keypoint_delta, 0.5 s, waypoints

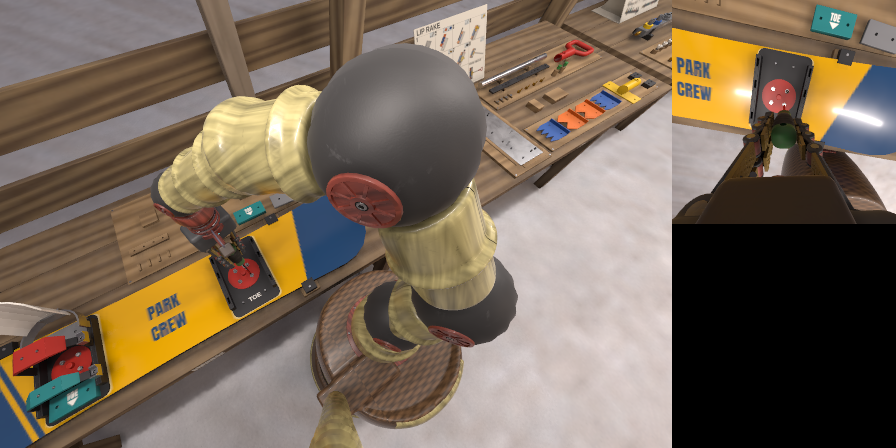R -267 656 267, 0 100 0, 71 0 71, 30. Base. Camera 865, 0 88 48, 100 0 0

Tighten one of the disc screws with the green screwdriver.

R499500498548500496454500505 B500500500
